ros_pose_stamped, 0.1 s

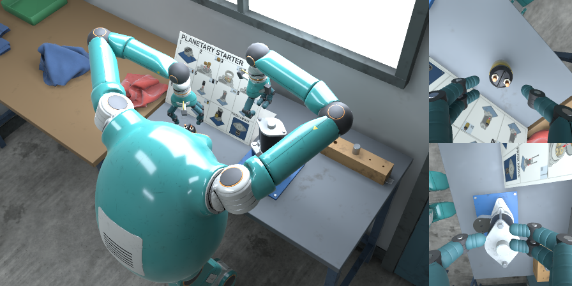R 391 -50 264, 0 0 -100, 100 -4 0, 30, tips 0 -28 129, 12 19 131, -12 19 131. L 308 210 121, 1 0 -100, -65 76 0, 62, tips 0 40 146, 12 -39 147, -12 -39 147. Base. Camera -500 -706 1465, 45 44 -78, 63 -77 -8
right_pose: {position: {x: 0.3910, y: -0.0501, z: 0.2638}, orientation: {x: -0.720, y: -0.694, z: 0.002, w: 0.001}}
right_gripper: {position: 0.0304}
right_thumb: {thumb_x: 0.0000, thumb_y: -0.0282, thumb_z: 0.1294}
right_index: {index_x: 0.0115, index_y: 0.0194, index_z: 0.1309}
right_middle: {middle_x: -0.0115, middle_y: 0.0192, middle_z: 0.1307}
left_pose: {position: {x: 0.3082, y: 0.2102, z: 0.1213}, orientation: {x: -0.347, y: 0.938, z: 0.001, w: 0.003}}
left_gripper: {position: 0.0619}
left_thumb: {thumb_x: 0.0000, thumb_y: 0.0400, thumb_z: 0.1458}
left_index: {index_x: 0.0115, index_y: -0.0389, index_z: 0.1465}
left_middle: {middle_x: -0.0115, middle_y: -0.0392, middle_z: 0.1466}
base: {forward: 0.0000, left: 0.0000, turn_left: 0.000}

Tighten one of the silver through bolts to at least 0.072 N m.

right_pose: {position: {x: 0.3902, y: -0.0501, z: 0.2633}, orientation: {x: -0.650, y: -0.760, z: 0.002, w: 0.002}}
right_gripper: {position: 0.0238}
right_thumb: {thumb_x: 0.0000, thumb_y: -0.0222, thumb_z: 0.1296}
right_index: {index_x: 0.0115, index_y: 0.0176, index_z: 0.1309}
right_middle: {middle_x: -0.0115, middle_y: 0.0173, middle_z: 0.1307}
left_pose: {position: {x: 0.3082, y: 0.2103, z: 0.1211}, orientation: {x: -0.347, y: 0.938, z: 0.001, w: 0.004}}
left_gripper: {position: 0.0625}
left_thumb: {thumb_x: 0.0000, thumb_y: 0.0403, thumb_z: 0.1458}
left_index: {index_x: 0.0115, index_y: -0.0393, index_z: 0.1465}
left_middle: {middle_x: -0.0115, middle_y: -0.0399, middle_z: 0.1466}
